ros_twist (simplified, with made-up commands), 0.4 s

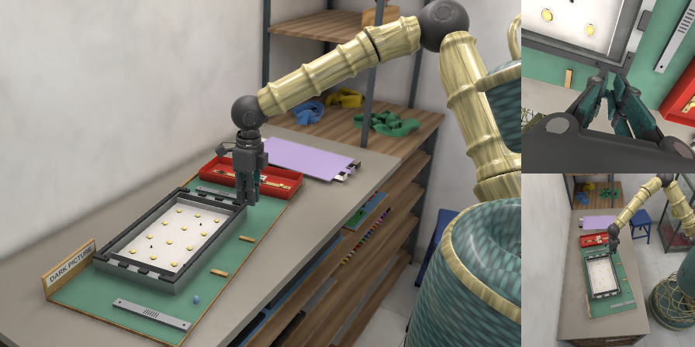R 721 -185 91, 0 1 -100, 22 -98 -1, 11. Camera 29 712 741, 52 -72 -46, -80 -59 1

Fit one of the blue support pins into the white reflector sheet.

twist: {linear: {x: 0.142, y: 0.172, z: 0.029}, angular: {x: 0.00, y: 0.00, z: 0.00}}
gripper: {position: 0.000}
